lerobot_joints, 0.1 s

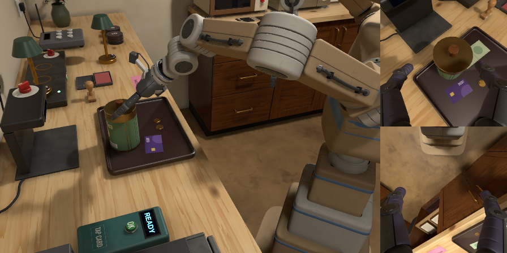R joints 131 -11 -89 88 -84 38 102, 283 15 172, 0 0 -100, 0 100 0, 126, tips 0 -74 146, 0 74 147. L joints -45 140 42 91 -43 -4 -127, 607 384 174, 71 5 -71, 8 -100 1, 108, tips 0 63 146, 0 -62 147. Torso joints 473. Camera 131 963 622, 36 -73 -58, -90 -44 0
{"right_j1.pos": 130.8, "right_j2.pos": -11.1, "right_j3.pos": -88.6, "right_j4.pos": 88.4, "right_j5.pos": -83.8, "right_j6.pos": 38.5, "right_j7.pos": 102.1, "right_grip.pos": 100, "right_thumb_x.pos": 0.0, "right_thumb_y.pos": -74.4, "right_thumb_z.pos": 146.1, "right_index_x.pos": 0.0, "right_index_y.pos": 73.6, "right_index_z.pos": 146.7, "left_j1.pos": -45.2, "left_j2.pos": 139.6, "left_j3.pos": 41.9, "left_j4.pos": 90.6, "left_j5.pos": -42.7, "left_j6.pos": -3.7, "left_j7.pos": -126.5, "left_grip.pos": 86, "left_thumb_x.pos": 0.0, "left_thumb_y.pos": 63.0, "left_thumb_z.pos": 146.1, "left_index_x.pos": 0.0, "left_index_y.pos": -61.9, "left_index_z.pos": 147.0, "t1.pos": 472.7}

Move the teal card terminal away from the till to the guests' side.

{"right_j1.pos": 130.8, "right_j2.pos": -11.2, "right_j3.pos": -88.7, "right_j4.pos": 88.3, "right_j5.pos": -83.8, "right_j6.pos": 38.5, "right_j7.pos": 102.0, "right_grip.pos": 100, "right_thumb_x.pos": 0.0, "right_thumb_y.pos": -74.4, "right_thumb_z.pos": 146.1, "right_index_x.pos": 0.0, "right_index_y.pos": 73.6, "right_index_z.pos": 146.8, "left_j1.pos": -38.8, "left_j2.pos": 136.0, "left_j3.pos": 39.9, "left_j4.pos": 92.2, "left_j5.pos": -49.8, "left_j6.pos": 1.4, "left_j7.pos": -123.7, "left_grip.pos": 86, "left_thumb_x.pos": 0.0, "left_thumb_y.pos": 62.9, "left_thumb_z.pos": 146.2, "left_index_x.pos": 0.0, "left_index_y.pos": -62.2, "left_index_z.pos": 146.9, "t1.pos": 472.6}
